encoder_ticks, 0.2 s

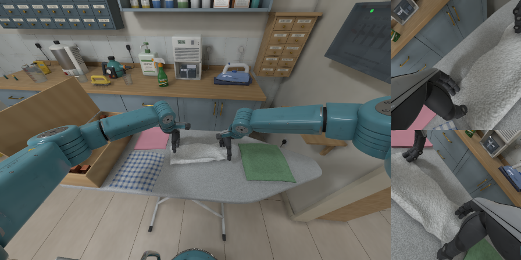R joints 100 22 -118 86 75 -52 61, 534 -94 908, -26 -6 -96, 94 21 -27, 87, tips 15 -5 125, 21 98 125, 4 97 126. L joints 75 29 -79 83 60 -81 59, 531 144 904, -38 -4 -92, -92 -8 39, 36, tips 15 -21 124, 21 -73 125, 4 -72 125. Torso joints 337. Base. Head 6 43. Camera 139 8 1398, 73 7 -68, 10 -99 0
3185,2294,708,3026,2906,1460,2737,87,15,-5,125,21,98,125,4,97,126,2898,2376,1153,2989,2726,1130,2716,36,15,-21,124,21,-73,125,4,-72,125,337,0,0,2048,2114,2538

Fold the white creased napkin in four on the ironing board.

3176,2282,716,2989,2931,1461,2695,88,15,-4,125,21,97,125,4,99,126,2897,2375,1152,2983,2727,1131,2713,39,16,-22,124,21,-79,126,4,-73,125,336,0,0,2048,2113,2538
